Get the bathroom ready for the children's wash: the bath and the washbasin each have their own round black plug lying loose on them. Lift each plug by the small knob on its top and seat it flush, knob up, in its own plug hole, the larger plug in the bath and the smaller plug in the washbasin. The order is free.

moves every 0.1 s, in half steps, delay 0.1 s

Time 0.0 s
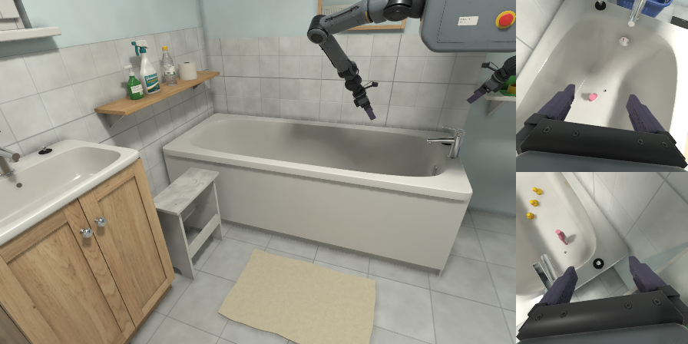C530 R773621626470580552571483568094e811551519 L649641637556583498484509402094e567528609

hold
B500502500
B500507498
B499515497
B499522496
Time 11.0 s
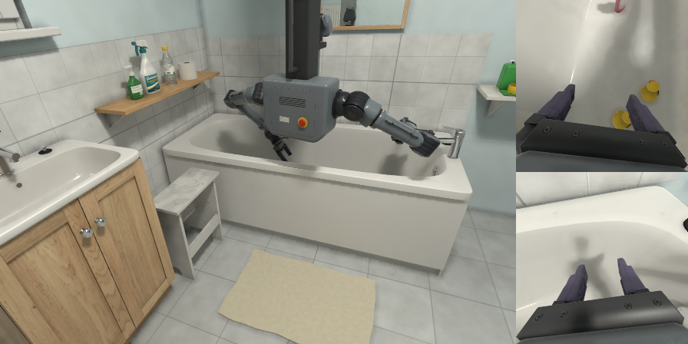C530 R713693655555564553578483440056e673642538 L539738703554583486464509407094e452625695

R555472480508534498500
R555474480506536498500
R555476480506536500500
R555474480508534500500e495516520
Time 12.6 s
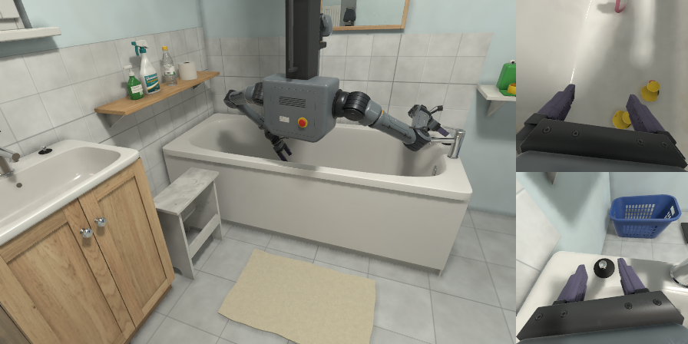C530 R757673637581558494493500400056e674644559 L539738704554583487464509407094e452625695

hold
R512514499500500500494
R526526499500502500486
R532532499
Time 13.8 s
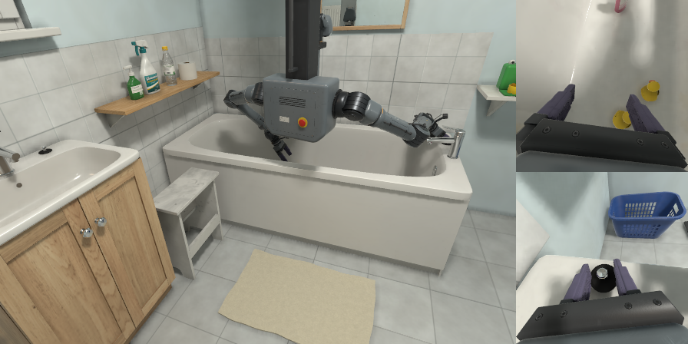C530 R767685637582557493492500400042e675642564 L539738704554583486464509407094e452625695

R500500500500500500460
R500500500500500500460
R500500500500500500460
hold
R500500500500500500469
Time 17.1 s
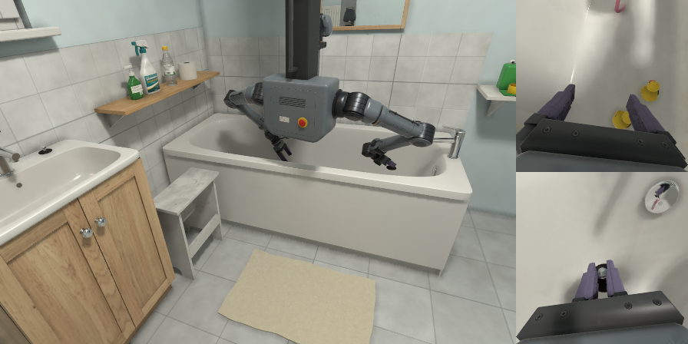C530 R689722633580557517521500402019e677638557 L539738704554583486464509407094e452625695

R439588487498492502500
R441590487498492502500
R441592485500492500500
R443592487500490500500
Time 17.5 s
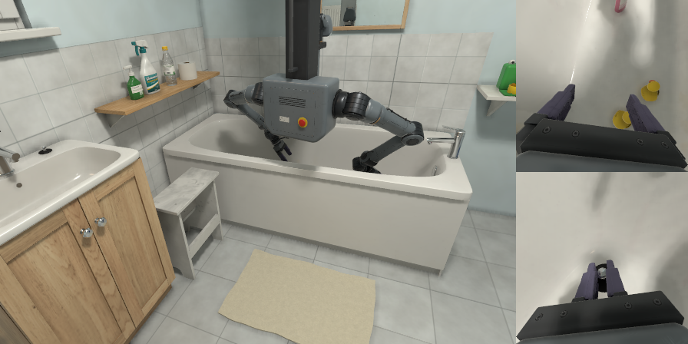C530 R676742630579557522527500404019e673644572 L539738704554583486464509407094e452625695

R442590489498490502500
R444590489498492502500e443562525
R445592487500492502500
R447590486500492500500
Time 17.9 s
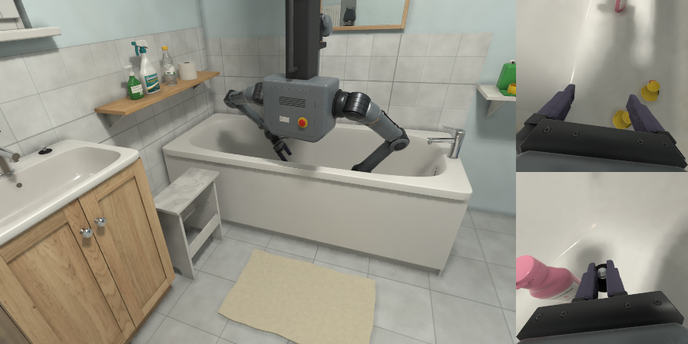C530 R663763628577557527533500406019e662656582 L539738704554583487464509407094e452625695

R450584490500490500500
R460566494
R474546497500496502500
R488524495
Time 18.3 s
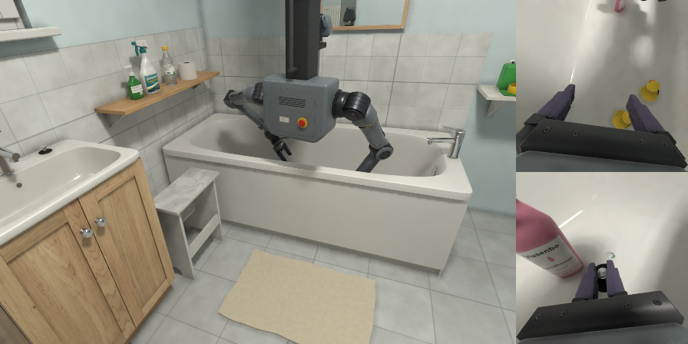C530 R653781626576557532539500408019e646669585 L539738704554583486464509407094e452625695

hold
hold
hold
R520502503
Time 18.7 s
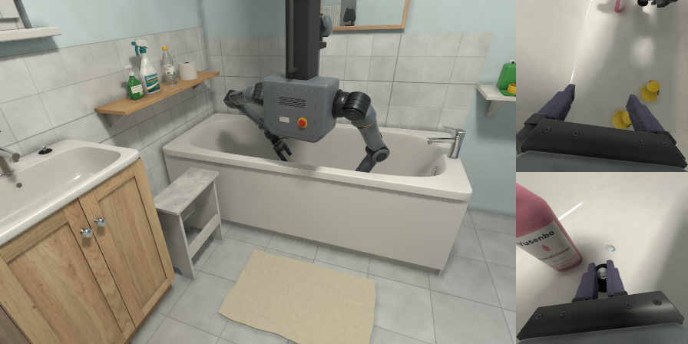C530 R651784625575558533540500408019e643671585 L539738704554583486464509407094e452625695

R544504506
R566506507
R578508508
R574508507
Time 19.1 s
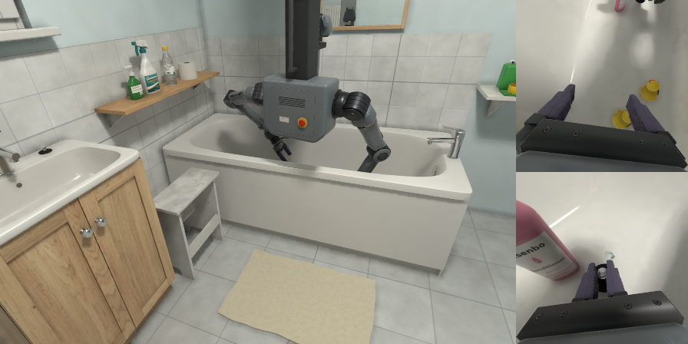C530 R660785626575558533540500408019e645670584 L539738704554583486464509407094e452625695

R562510509
R542516508
R524520505
R510520502500500498500
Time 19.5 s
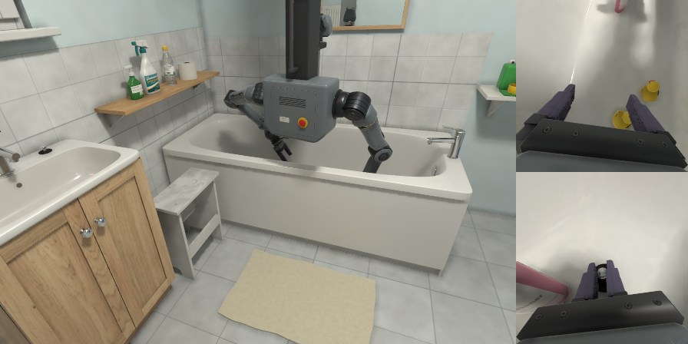C530 R674788628575558533540500408019e645670583 L539738704554583486464509407094e452625695

R504516500
R498516500
R500512500
R500508500
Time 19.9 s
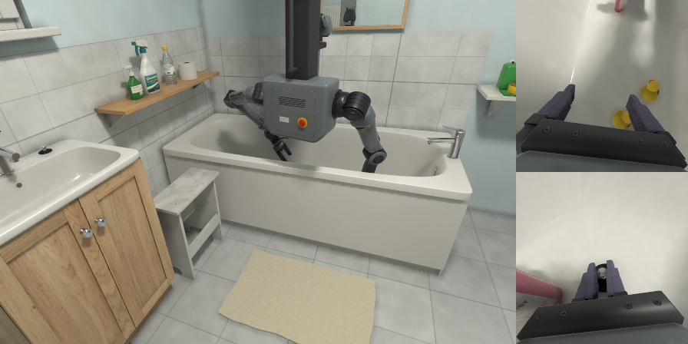C530 R675792628576557533540500408019e639674583 L539738704554583486464509407094e452625695

hold
hold
R500504500
R500502502500498502526
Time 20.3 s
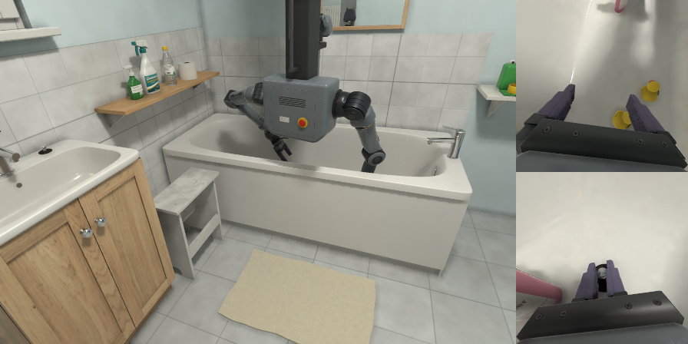C530 R675792628576556533540500408019e638674583 L539738704554583486464509407094e452625695

hold
hold
R500500502
hold
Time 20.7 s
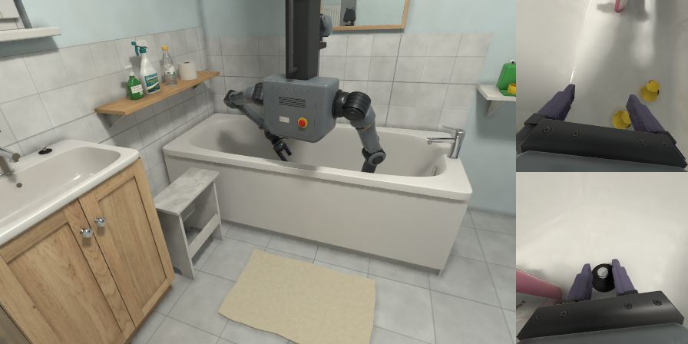C530 R675792629575557533540500408044e638674583 L539738704554583486464509407094e452625695

hold
R500498498 L502500496500500500496
R490482496 L515498485498494496500
R478464491 L531494469496488492489
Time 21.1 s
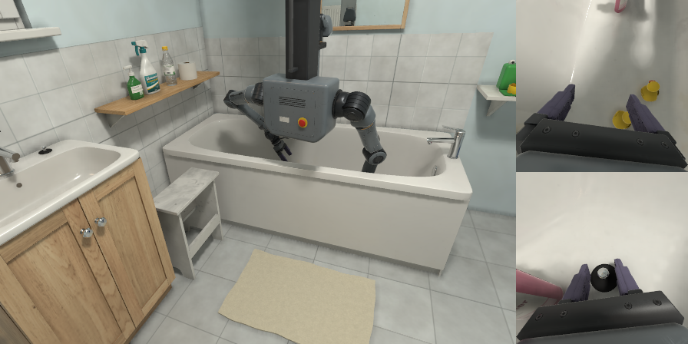C530 R675791628575557533540500409045e639674583 L540738703555583487464509407094e452625695

R477450485 L550490448495480486500
R479440481500502500500 L567486433495474482480
R499430476498510502500 L571484425495472480500
R521428473498516504500 L573484425493472478492
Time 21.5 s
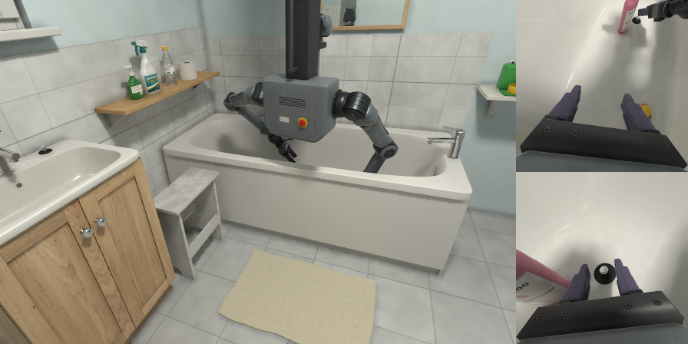C530 R670779625575558532539500408045e652666583 L552736691565576493481508402074e452629693

R523436481498514504500 L573484427493470478500
R512450491500510502500 L573482425493470480493
R504474498 L567482429495472480500e533562483
L559486437495474482500
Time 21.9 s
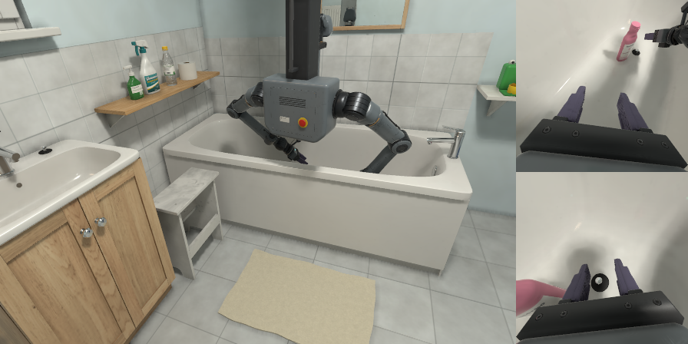C530 R673767621576560525531500405045e664656577 L568732675576564505504504400059e455640690

R498500502500500500500 L544490452495480486500
L529492469498488490500
L515496487
L504500496500498498497
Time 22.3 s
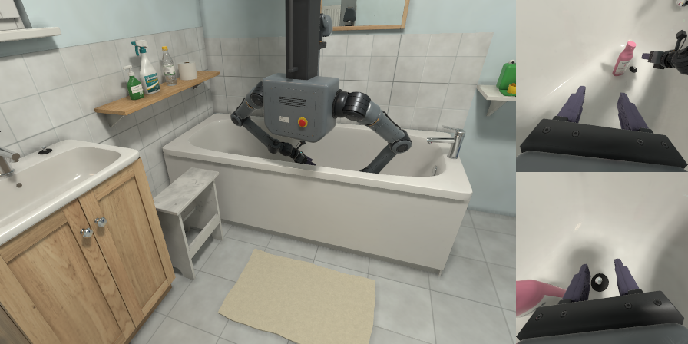C530 R673766621576560524531500405045e664655577 L577730665581557514517500401059e462651686

hold
hold
hold
hold
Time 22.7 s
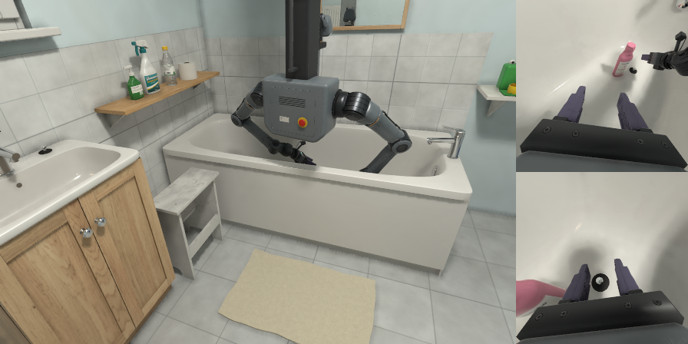C530 R673767621576560525531500405045e664655577 L577730665581557515518500402056e462652686

hold
hold
R500498500
R500494500 L500494500
R500488500e500488498 L500486500e500484502
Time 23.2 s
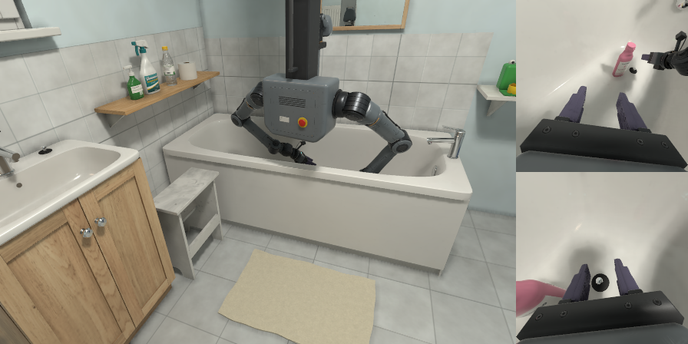C530 R673766621576560525531500405045e664655577 L577730665581557514517500402056e462652686

R500478500e498478498 L500478500e502474502
R500470500e498468500 L500470500e502466500
R500462500e500460500 L500462500e500462500
R500454500e504454500 L500454500e498456500
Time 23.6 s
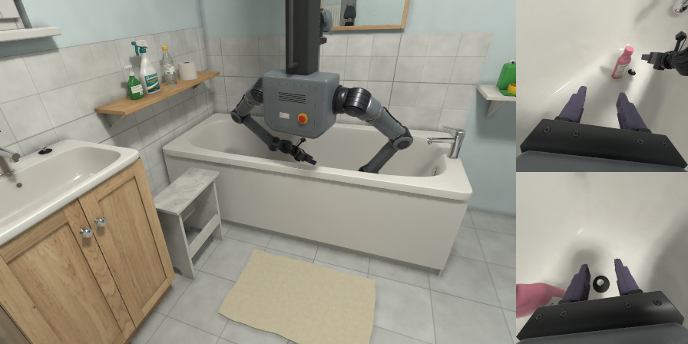C530 R673760621576560525531500405045e665650576 L577724665581557514517500402056e462647686

R500446500e508450498 L500446500e496452502
R500452500e504454498 L500452500e498456502
R502460500e500460500 L500460500e500460500
R500462498e500462500 L500462500e500462500
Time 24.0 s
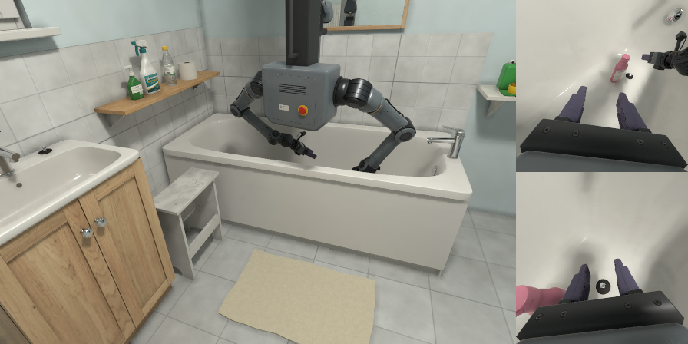C530 R673750621576560525531500405045e666640576 L577713666581557515518500402056e461637686

R500460500e502460498 L500460500e498460500
R500462500e500462500 L500462500e500462500
R500464500e498462500 L500464498e500462500
R500462500e500460500 L500460500e500460500
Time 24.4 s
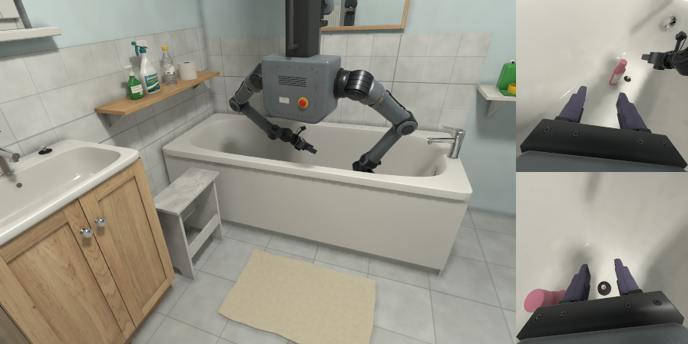C530 R673741621576560525531500405045e666631576 L577704665581557515517500402056e461628686

R500460500e500460500 L500460500e500460500
R500458500e500460500 L500460500e500460500
R500462500e500460500 L500462500e500460500
R500464500e498462500 L500464500e500462500
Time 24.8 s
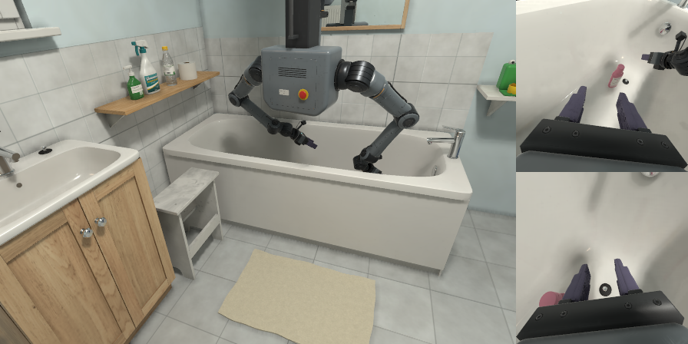C530 R673732621576560525531500405045e666622576 L577695665581557514517500402056e461619686

R500462500e500460500 L500462500e500460500
R500458500e502458500 L500458500e500458500
R500458500e502458498 L500458500e500460500
R500464500e500462500 L500462500e500462500
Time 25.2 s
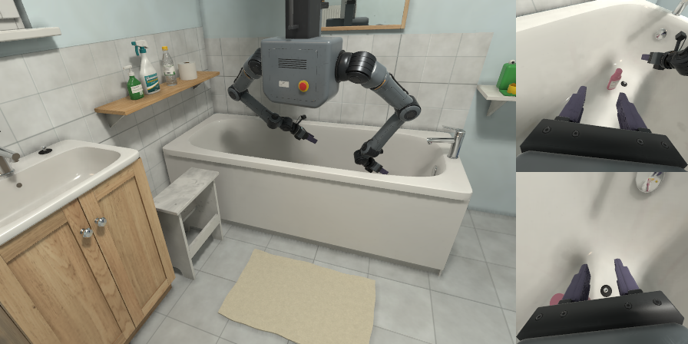C530 R673723621576560525531500405045e666613576 L577686665581557514517500402056e461611686

R500464500e498464500 L500464500e500462500
R500462500e500460498 L500462500e500462500
R500460500e500460500 L500462500e500462500
R500460500e500460500 L502460500e500460500
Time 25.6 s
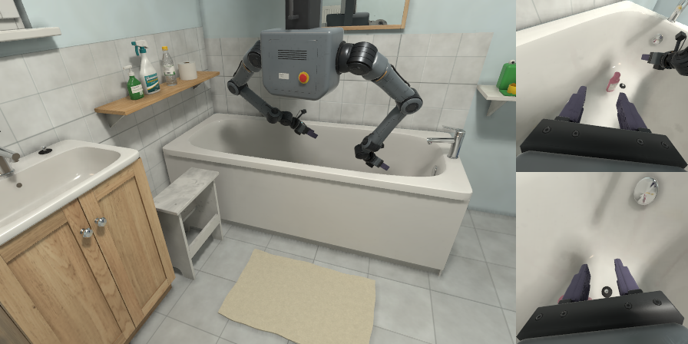C530 R673715621576560525531500405045e665605576 L577678665581557514517500402056e461602686

R500460500e500460500 L500460500e500460500
R500464500e500462500 L500462500e500460500
R500468500e496466502 L500468500e502464498
R500476500e492472502 L500476500e504470498
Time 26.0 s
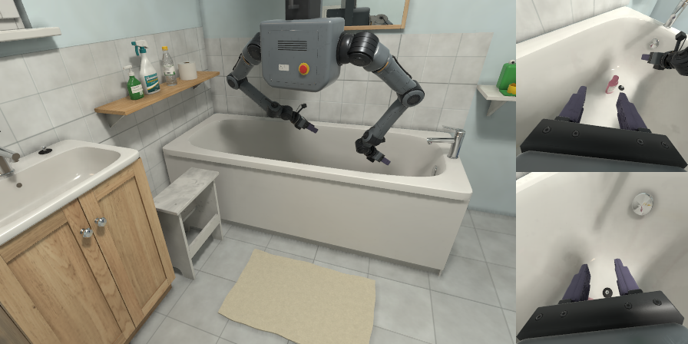C530 R673706621576560524531500405045e665596576 L577669665581557514517500402056e462593686

R500486500e496482502 L500486500e502480498
hold
hold
hold
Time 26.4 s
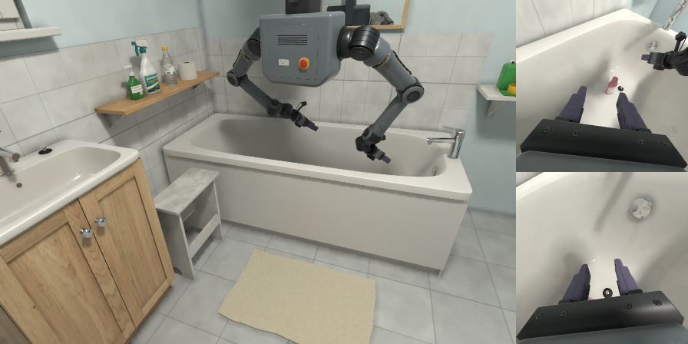C530 R673704621576560525531500405045e664592577 L577667665581557514517500402056e462589686

L500498500
R500498500
hold
B500500504
B500501510
B500503516
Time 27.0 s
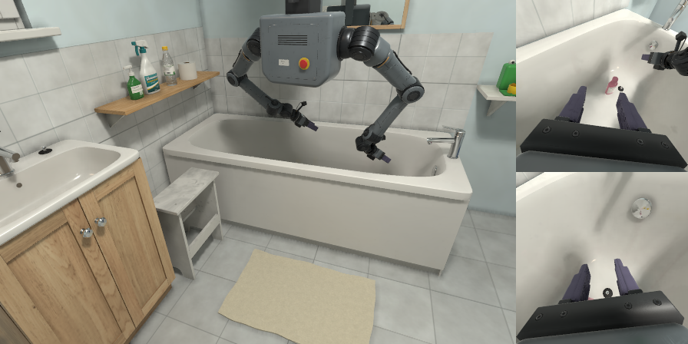C530 R673703622576560525531500405045e665592577 L577667665581557515518500402056e462589686

B501505522
B501506529
B501506535
B500507541
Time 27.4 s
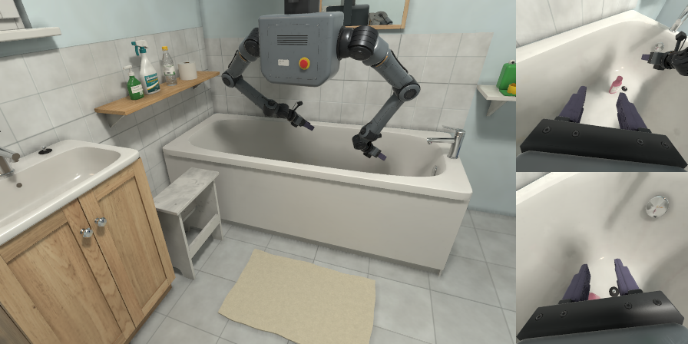C530 R669703632574560530537500407045e663592587 L570667669580557520524500403056e454589681

B500508546
B501510551
B501511556
B501511561
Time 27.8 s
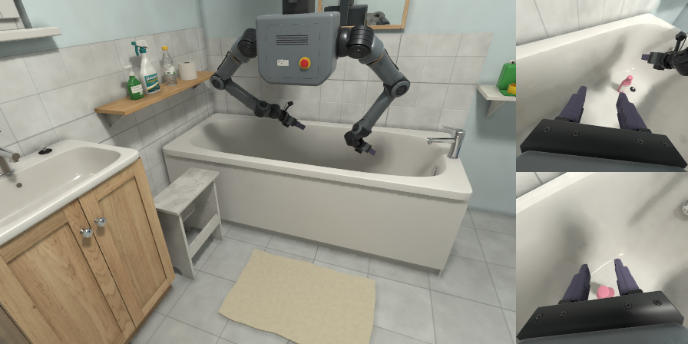C530 R658704650569560540550500413045e659592605 L555667673576557531538500407056e438589670

B500512565
B500513569
B501513572
B501513575
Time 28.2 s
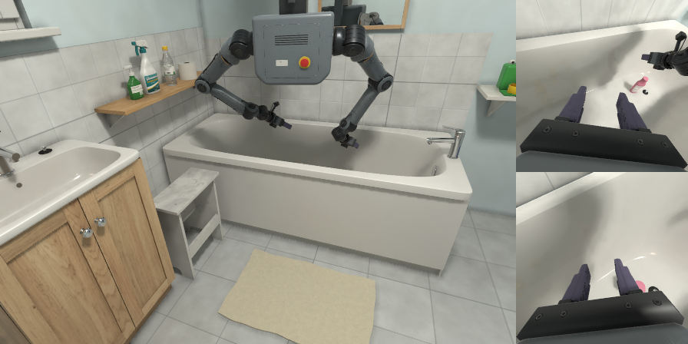C530 R639703675560560553566500425045e648592631 L533667677568557546555500417056e419589650

B501514578
B501515580
B501515581
B500515582
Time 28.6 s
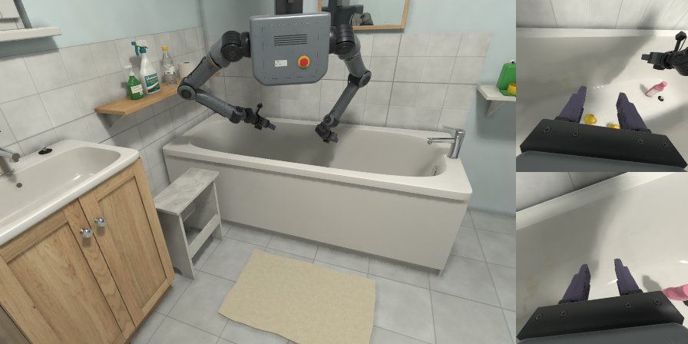C530 R609703699546560566582500443045e629592658 L506667675556557561574500432056e402589622

B500515583
B501515583
B501515582
B501515581
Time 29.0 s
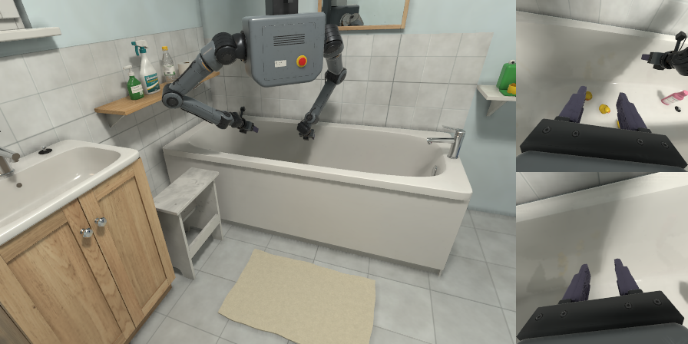C530 R572704715527560575594500466045e602592681 L478667666538557573588500453056e391589588

B501515580
B500515579
B500514576
B501513573
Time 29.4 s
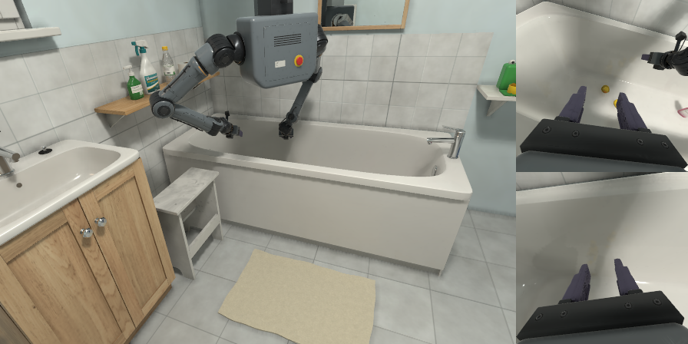C530 R533703722508560580599500490045e571592696 L454667651519557580597500477056e390589554

B501513570
B501512566
B501511561
B501511557
